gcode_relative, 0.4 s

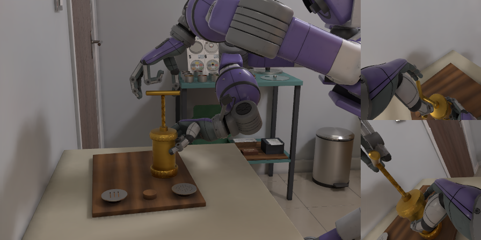R 547 123 84, 64 64 -44, 71 -71 0, 35, tips 16 11 125, 16 78 125, 6 45 63, -10 43 56. L 566 127 228, 1 0 -100, -95 -30 -1, 72, tips 18 -5 124, 24 -91 126, 6 -91 125, -10 -41 66. Camera 322 1101 438, 18 -95 -27, -98 -19 0

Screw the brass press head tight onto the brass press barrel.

T1 G91 G1 X0.0 Y0.1 Z0.0 A0.0 B0.0 C0.0 S20.3
T2 G91 G1 X-4.5 Y17.3 Z-0.2 A0.3 B-0.1 C1.7 S75.5
T2 M100 (thumb) -1.2 2.4 0.2
